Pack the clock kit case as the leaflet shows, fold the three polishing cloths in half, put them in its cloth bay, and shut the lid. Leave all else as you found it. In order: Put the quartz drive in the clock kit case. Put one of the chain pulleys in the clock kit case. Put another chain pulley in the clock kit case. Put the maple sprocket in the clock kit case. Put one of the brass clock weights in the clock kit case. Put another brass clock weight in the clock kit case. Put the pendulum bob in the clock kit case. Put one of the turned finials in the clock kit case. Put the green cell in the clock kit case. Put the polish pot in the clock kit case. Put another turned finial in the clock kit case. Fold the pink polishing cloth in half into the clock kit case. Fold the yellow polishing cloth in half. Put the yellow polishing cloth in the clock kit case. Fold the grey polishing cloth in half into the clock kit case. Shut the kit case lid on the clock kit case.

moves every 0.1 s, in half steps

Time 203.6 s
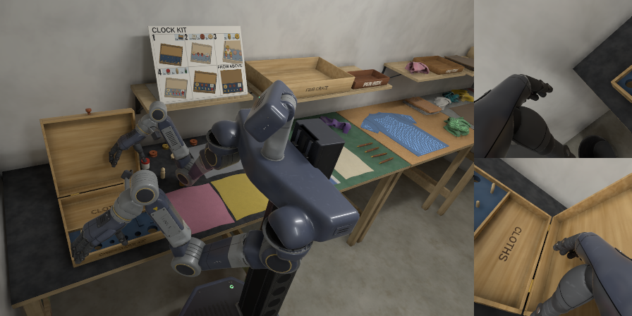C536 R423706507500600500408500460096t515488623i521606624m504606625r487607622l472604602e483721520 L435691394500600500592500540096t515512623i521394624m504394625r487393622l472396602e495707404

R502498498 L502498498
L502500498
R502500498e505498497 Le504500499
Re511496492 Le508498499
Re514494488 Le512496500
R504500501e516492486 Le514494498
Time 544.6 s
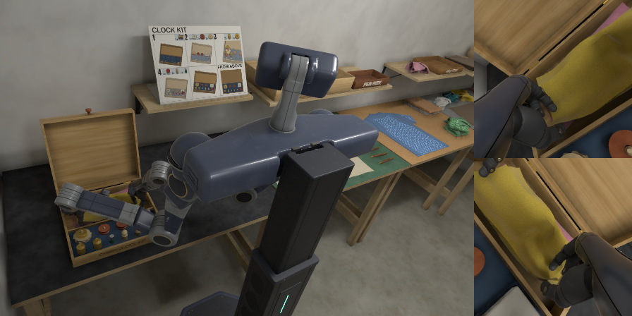C536 R437738483504600497421505561010t515530624i515565625m507544573r490541566l478539559e535693472 L392738456503600496546495411010t515471624i515434626m507456575r490459563l478460557e473704427

Ri500498500 Lr500500502l500500502
Ri500499500 Lr500500502
R502496498 L502496498i500501500
R502490498 L502490498
R502482498 L502480498r500501501l501501501
R502474498502500502500 L504474499502500502500
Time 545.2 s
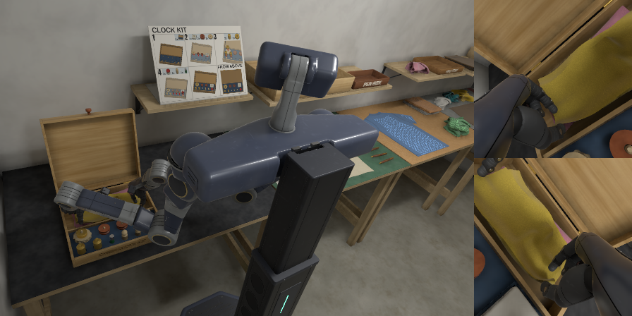C536 R437736483504600497421505561009t515530624i515564625m507543574r490541566l478539560e535693472 L392735456502600496546495411009t515471624i515436625m507456575r490459566l479461559e473704427

R502466500503500505500 L504468501504500503500
R504462503 L502462502504500503500
R499460506504500503500 L499458506504500503500
R497458508503500505500 L497458508504500503500
R497468508 L497468508504500501500
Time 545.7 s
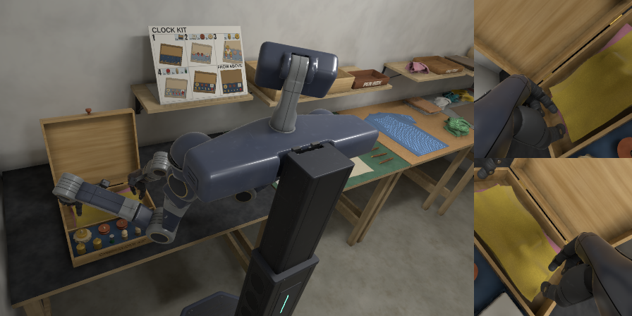C536 R436725484500600500421500561009t515530624i515564625m507543574r490541566l478539560e535692473 L391726457500600499546500411009t515471624i515436625m507456575r490460566l479461560e471703429

R499482504 L499482504
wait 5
R502500498
hold
hold
hold
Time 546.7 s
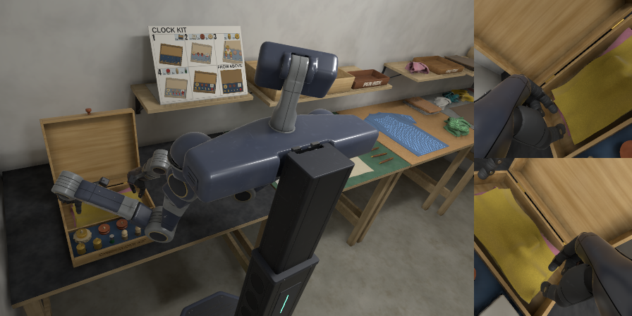C536 R436725484500600500421500561009t515530624i515564625m507543574r490541566l478539560e534692473 L391724458500600500546500411009t515471624i515436625m507456575r490460566l479461560e470703429

R513490510t500491500i500509500 L513488510t500508500i500492500
R525480522500502500500t500490500i500510500 L525480522500502500500t500510500i500490500
R543474535500504500500 L543476535
R558478545500504500500 L558476543500502500500
R569486551500504500500 L567484551500504500500
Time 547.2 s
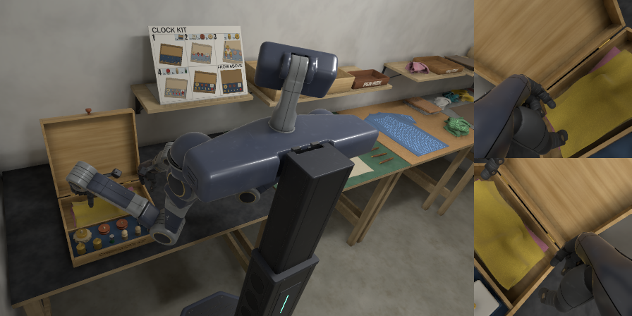C536 R446720493500600500422500563023t515520624i515574625m507543574r490541566l478539560e539695475 L401720466500600500544500410024t515480624i515426625m507456575r490460566l479461560e475704429

R575494552500504500500 L573494554
R575498552500504500500 L575498552500502500500
R575500552500504500500 L575498552
R573500552500506500500 L573500554500502500500
R575500554500506498500 L573500554
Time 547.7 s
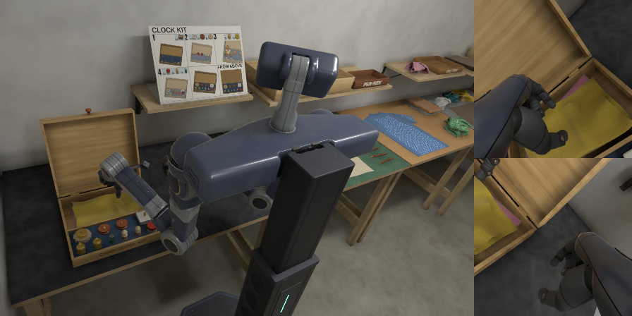C536 R466720507499600499425500567024t515520624i515574625m507543574r490541566l478539560e554703476 L421720481500600499543500410024t515480624i515426625m507456575r490460566l479461560e485707423

R575500554500504498500 L575498554502502500500
R575498552500504500500 L575498554
R575498552500504500500 L575498552500502500500
R575500552500504500500 L575498552
R573500554500504498500 L573500554500502498500
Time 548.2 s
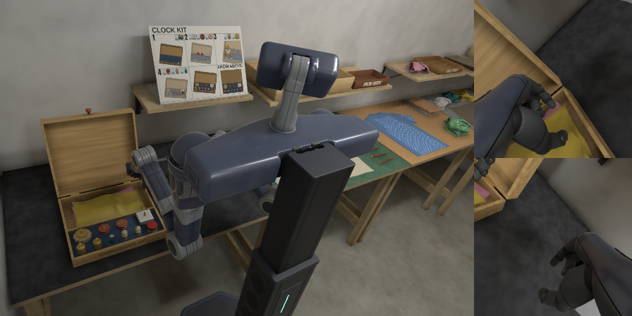C536 R486720522499600499428500569024t515520624i515574625m507543574r490541566l478539560e565706475 L441719496500600500541500409024t515480624i515426625m507456575r490460566l479461560e489708419

R573500554500506498500 L572500556500504498500
R568502557500506500500 L568502559
R563506562500504500500 L563504562
R556508569502504500500 L556508567502502500500
R551512573502506500500 L550512572e504494539
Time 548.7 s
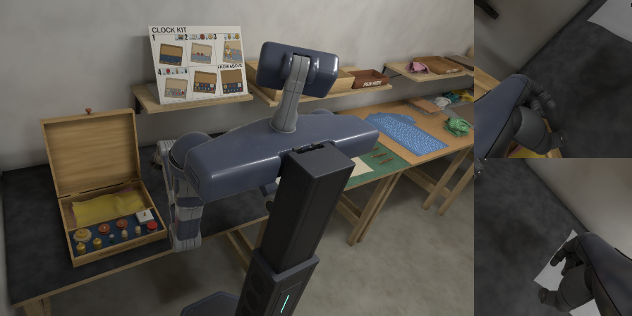C536 R503721540500600500431500573024t515520624i515574625m507543574r490541566l478539560e570707474 L458721514500600500539500408024t515480624i515426625m507456575r490460566l479461560e489707424

R549512574502506500500 L547514574502502500500
R549512574500506500500 L547512574502504500500
R549512574 L547512574
R547512574502504500500 L547512574
R547512574502506500500 L545512574502502502500
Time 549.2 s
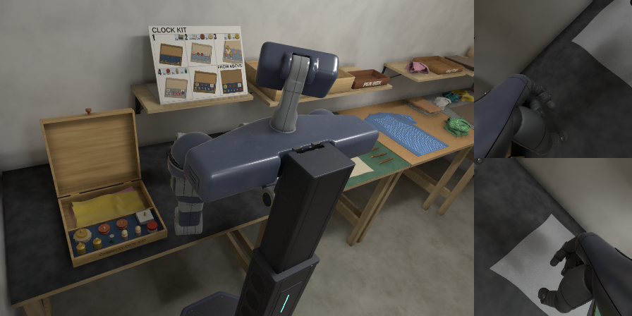C536 R516725561500600500435500576024t515520624i515574625m507543574r490541566l478539560e568706480 L471725535500600500537500407024t515480624i515426625m507456575r490460566l479461560e490704437

R548512572502506502500e483490530 L545512574
R548512572502506502500 L548512572502502500500
R548512572502504500500 L548512572
R547514574502504500500 L546514572502502500500
R545518574502506500500 L543516573
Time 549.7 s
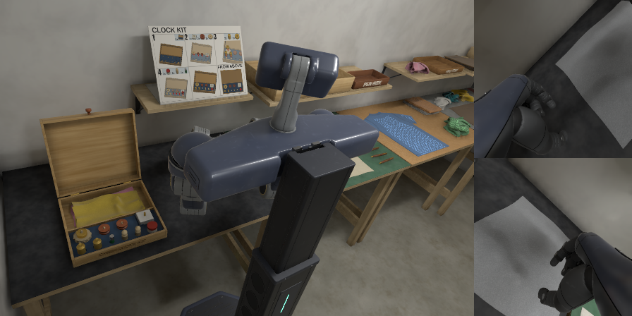C536 R529729581498600500438499579024t515520624i515574625m507543574r490541566l478539560e565703490 L483729555499600501536501407024t515480624i515426625m507456575r490460566l479461560e492696452

R544524571 L541524573502502500500
R540530569502504500500 L536530568
R532534556502504500500 L530534555
R522534540 L522536540
R511532520 L509534520
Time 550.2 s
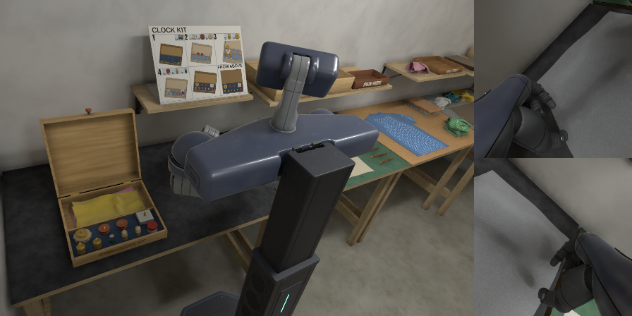C536 R538739597498600501440498580024t515520624i515574625m507543574r490541566l478539560e565698501 L492738571499600501535501406024t515480624i515426625m507456575r490460566l479461560e495683466

R503526505 L501528504
R498514498
L497502495
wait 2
L500498498
hold
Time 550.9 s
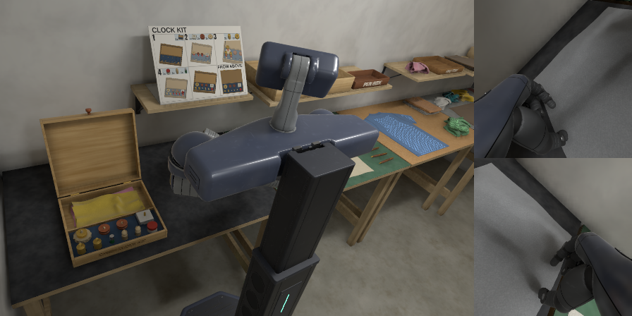C536 R538742597498600501440498580024t515520624i515574625m507543574r490541566l478539560e565698501 L492741571499600501535502406024t515480624i515426625m507456575r490460566l479461560e494682467

R499498496
R497496495
hold
hold
hold
R500504498 L499504496
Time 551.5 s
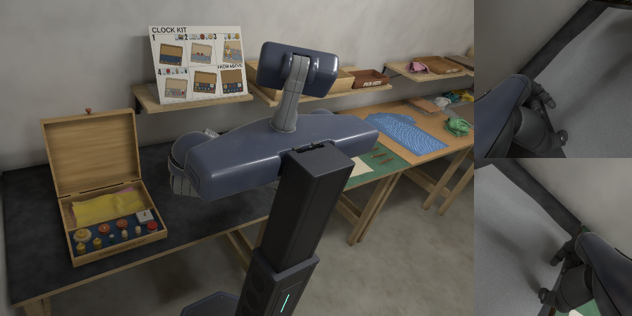C536 R538742597498600501440498580024t515520624i515574625m507543574r490541566l478539560e565698501 L492742571499600502535502406024t515480624i515426625m507456575r490460566l479461560e494682467

R500508498 L499508496
R500508498 L498508498
R499506496 L498506498
R499504496
hold
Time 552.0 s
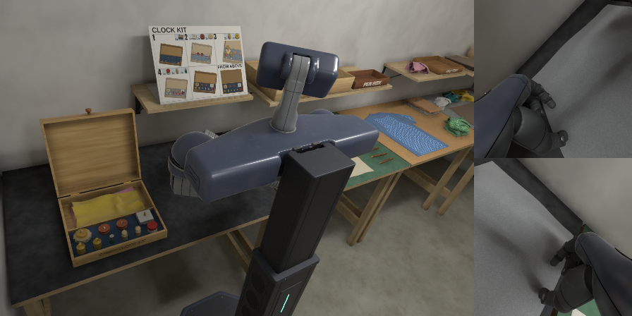C536 R538743597498600502440498580024t515520624i515574625m507543574r490541566l478539560e565698501 L492743571499600502535502406024t515481624i515426625m507456575r490460566l479461560e494682468

L501502496498500498500
hold
Rt500499500 L498502498500500500500
hold
hold
Rt500503501i500496500 Lt500495500i500504500
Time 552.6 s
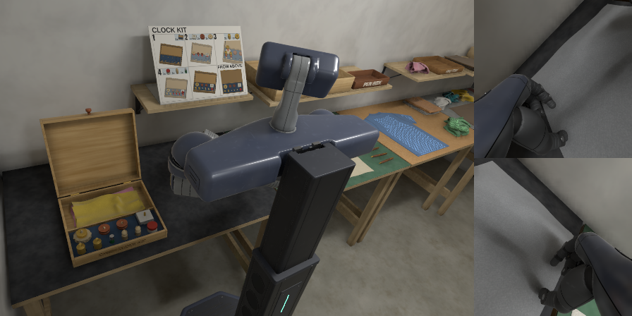C536 R538743597498600501440498580024t515520624i515574625m507543574r490541566l478539560e565698501 L492743571500600501535501406024t515481624i515426625m507456575r490460566l479461560e494681468

Rt500504500i500495500 Lt500494500i500505500
hold
Rt500506500i499495500 Lt500494500i500505500
Rt500505500i499495500 Lt500498500i500505500
Ri500495500 L498502498i500505500
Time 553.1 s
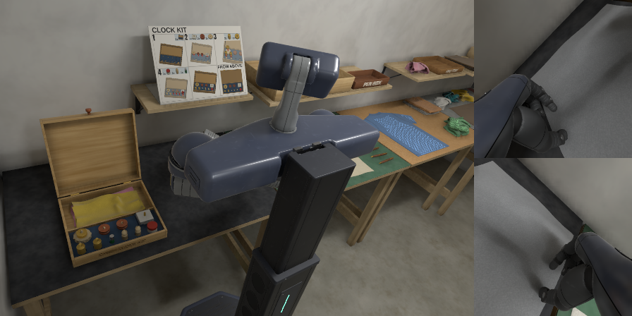C536 R538743597498600501440498580018t515522625i515567626m507543574r490541566l478539560e565698501 L492743571500600501535501406019t515479625i515433625m507456575r490460566l479461560e494681468

Rt500502500i500494500 Li500505500
R498504498500500500500i501494500 Li500505500
Ri500494500 Li500505500
Ri501494500 Li500506500
Rt500502499i500494500 Li501506500
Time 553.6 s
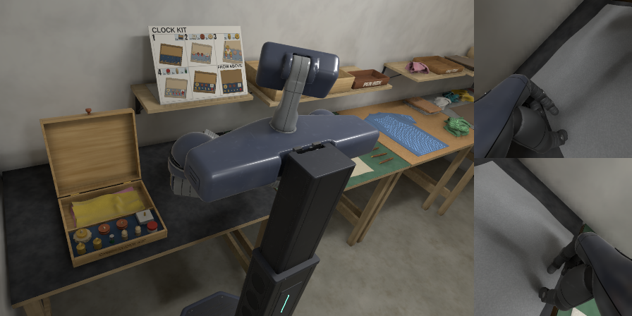C536 R538743597499600501441498580014t515521625i516558626m507543574r490541566l478539560e565698501 L492743571500600501535501406016t515479625i515440626m507456575r490460566l479461560e494681468

Ri501494500 Li501506500
Ri501494500 Li501507499
Ri501494499 Li501508499
Ri501494499 Li501507499
Rt500503500i500498499 Li501506499
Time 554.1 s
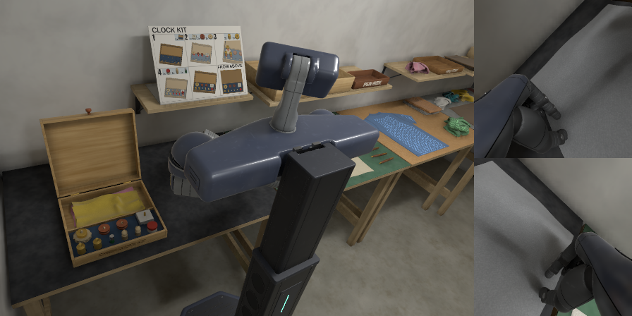C536 R538743597499600501440498580010t515521624i517550625m507543574r490541566l478539560e565698501 L492743571500600501535501406011t515479625i517449626m507456575r490460566l479461560e494681468

Rt501508499i501495498m500500499r500500499l501500499 Lt500495499i500502499
R498502498t501515498i501491496m500500497r500500497l501500497 Lt501491498i501505498m500500499r500500499l500500499
Rt501508500i500501500m500500501r500499500l501500500 Lt501486497i501507497m500500497r500500497l500500498
Ri500502501m500500501r500500501l500500501 Lt500493500i500501500m500501500r500500501l500500501
Rt501507498i500501500m500500499r500500499l500501500 Lt500496501m500500501r500500501l500500501
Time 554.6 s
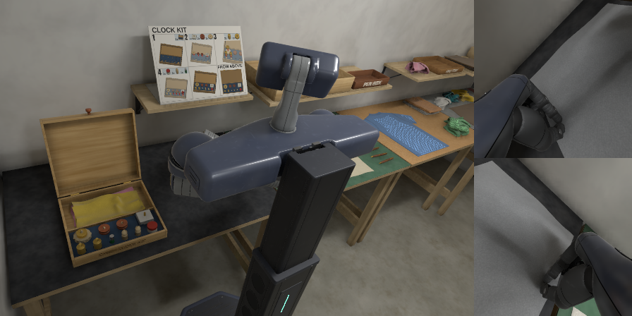C536 R538743597499600501441498580000t515527625i518542622m507543574r490540566l479539559e565698501 L492743571500600501535501406000t515470624i518454624m507457573r490460565l479461559e494681468

Rt501511497i501495498m500500497r500500497l500500497 Lt500497501
Rt501511497m500500497r500500497l501500497 Lt500495500
Rm500500497r500500497l501501498 Lt500493500
Rm500500497r500500497l501501498 Lt500492500
Rm500500497l500500498 Lt500495499i500502499
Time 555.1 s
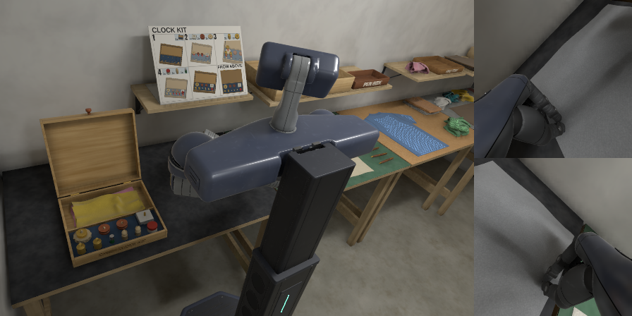C536 R537743597498600501440498580000t515531623i519541622m507543569r490540561l479540555e565698501 L492743571500600501535501406000t515468626i517453624m507456575r490460566l479461560e494681468

Rm500500497r500500497l500500498 Lt500490497i501506498m500500498r500500499l500500499
Rm500500497l500500498 Lt501486496i502510496m500500497r500500497l501500497
Rm500500497r500501497l500501498 Lt501486496i502509496m500500497
Rm500500497l500501498 Lt501487496m500500497r500500497l501499497
Rm500501498 Lm500500497r500500497l501500497
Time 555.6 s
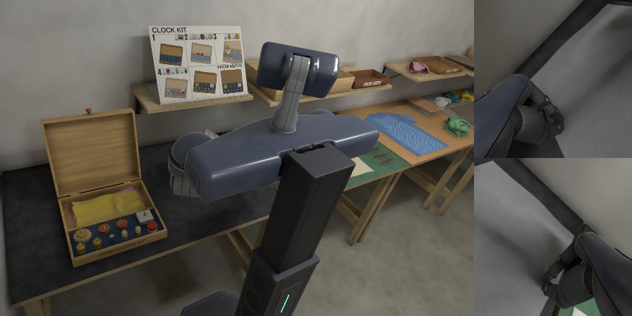C536 R537743597498600501440498580000t515531623i519541622m507543564r490541557l478541552e565698501 L492743571500600501535501406000t515465625i520456623m507456571r490460562l479461556e494681468

Rr500501499l500501499 L498500498m500500497r500500497l500500498
R500492498m500501499 L498494498m500500497r500500497l500500498
R500484498m500501499r500501499 L498486498m500500497r500500497l500500498
R498480500r500501499 L498480500m500500497l500499498
R498480502r500501499 L498482500m500500497r500499498l500499498
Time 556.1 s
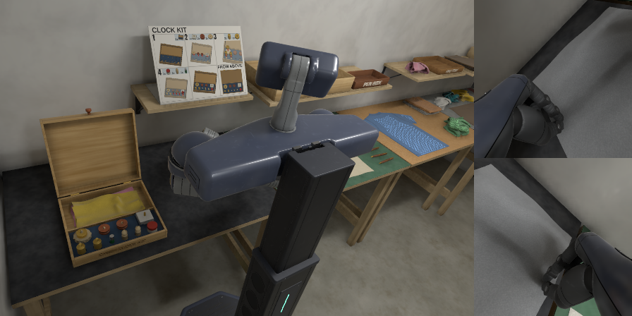C536 R537741597498600501440498580000t515531623i519541622m507545563r490542556l478542551e565698501 L491741572500600501535501406000t515464624i521455624m507456566r490460558l479460553e494682468

R498488500r500501499 L500488500m500500497
L500494498i498505498r500499499l500499499
Ri499499499 Lt500496499i497498501m500499498r499499499l500499499
Lm500500501r499498500l500499500
Rt501504499i499502500m500500499r499501499l500501499 Lt501497499m500500503r500499501l500500502
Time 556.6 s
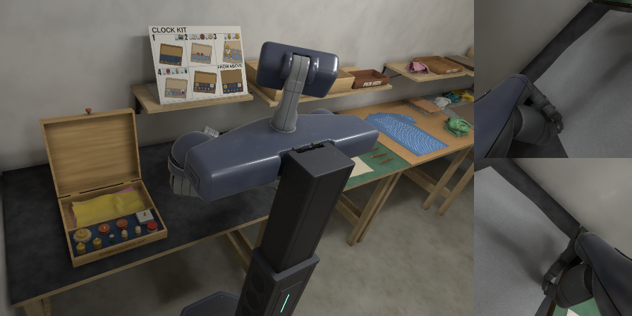C536 R537740598498600501440498580000t515532623i518543623m507545562r490543556l478542551e565697501 L491740572500600501535501406000t514464624i518453624m507456564r490458557l478459552e494681468

Rt501500500i499504501m500500501r500500501l501500501 Lr500500502
Rm500499503r500499503l501499502 L497498493m500500503r500501502l501501502
Rt500503501i499506502m500499512r500497511l501497509 Lr500501502
L497500493
Lr500500501l500500501
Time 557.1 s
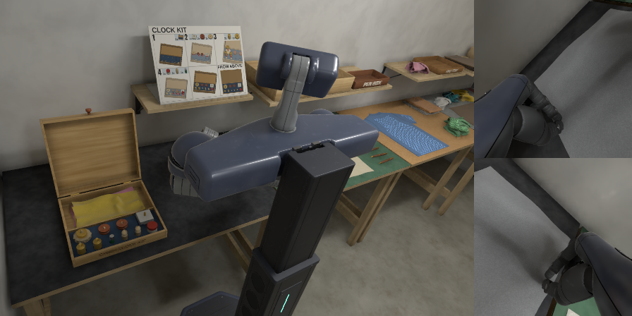C536 R537740598498600501440498580000t515534624i517550625m507544573r490540565l479539559e565697501 L491740571500600501535501406000t514464624i518453624m507456567r490459560l479460554e494682467

Rt500504501i500501501r500500502
Rt500505501
R500496498t500495500i498511500 L500496498t501498499i500497500m500500501
R498494500t500486500i498520500 L498494500t500510501i498484504m500501503r500500502l500500501
R498494500t500477499i498526500 L498494500t500525501i498467504m500501505r500502503l501502503
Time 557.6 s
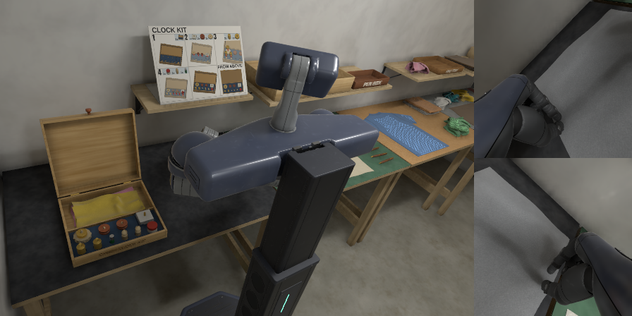C536 R537739598498600501440498580010t515529625i515564626m507544574r490540566l479539560e565697502 L491740572500600501535501406002t515469625i517446626m507456569r490459561l478460555e494682468

R498496500t500473500i499529500 L498496500t500531500i498461501m500500506r500502504
Rt500479500i500522500 L498498500l501501503
R498498500 Li499483497r500500502
L498498500i500492498
R498498500 L498498500i500497499r500499501l500500501
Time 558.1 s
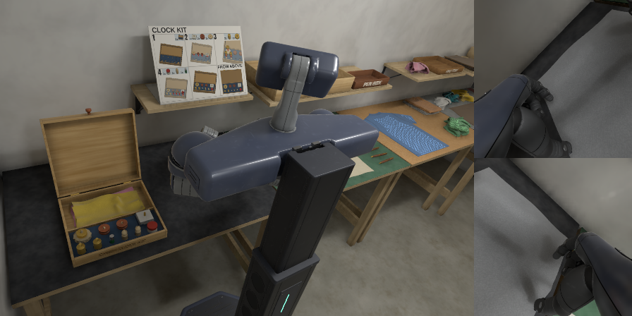C536 R537739598498600501440498580048t515504625i515590626m507544574r490540566l479539560e565697502 L490740572500600501535501406049t514497624i515410626m507456574r490460565l479461559e494681468

R498498500 L496498499
R498498500
R498498500 L498498500
R498496500 L498498500
R498496500 L498498500
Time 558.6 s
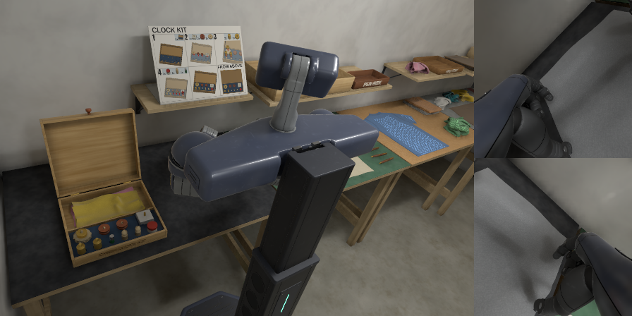C536 R536739599498600501440498580048t515504625i515590626m507544574r490540566l479539560e565696503 L490740573500600501535501406049t515497624i515410625m507456574r490460566l479461559e494680469

R498498500 L498498500
R498498500
R498498500 L498498500
R498498500
hold
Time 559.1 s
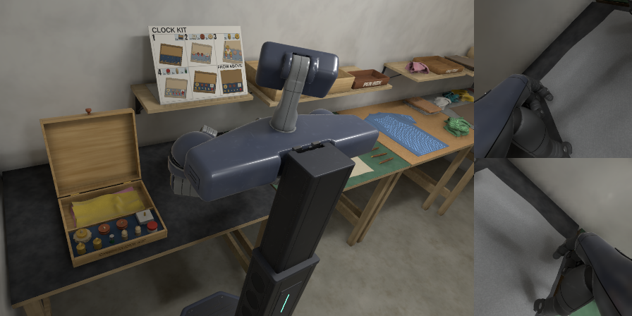C536 R536740600498600501440498580048t515504625i515590626m507544574r490540566l479539560e565696503 L490740574500600501535501406049t515497624i515410625m507456574r490460566l479461559e494679470

hold
R500504498498500498500 L499504496498500500500
R498510498496500497500 L499510496
R498512498 L498512498
R500512498 L500512498
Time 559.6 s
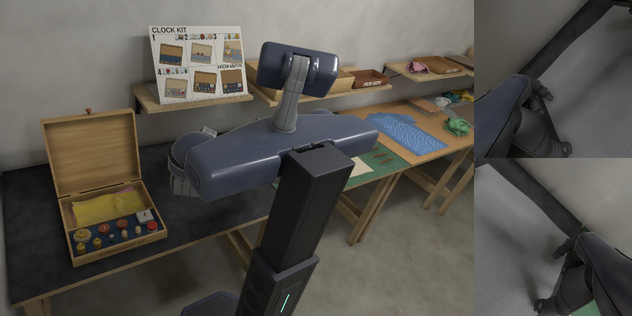C536 R536742600500600499440500580048t515504625i515590626m507544574r490540566l479539560e564695504 L489742574500600500535500406049t515497624i515410625m507456574r490460566l479461559e493677471

R500510498 L501510496
R501508496 L499506496
R499504496 L499502496
R499502496500500498500i500499500
Rt500507500i500492500m500499499r500500498l500500499
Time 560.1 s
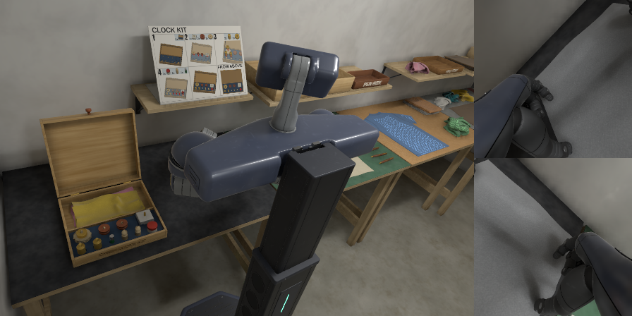C536 R536743600500600500440500580048t515504625i515590626m507544574r490540566l479539560e565695504 L490743574500600500535500406049t515497624i515410625m507456574r490460566l479461559e493676472

Rt501514500i501484500m500500497r500500497l500500497 Li499500500
Rt501517500i501483500l501500497 Lt500495500i499504500
Rt501515499i501485499m500500497r500500497 Lt501487500i500512500
Rt501513498i501487498m500500497r500500497l501501497
R500502498t501513498i501488498m500500497 Lt500498500i500502500
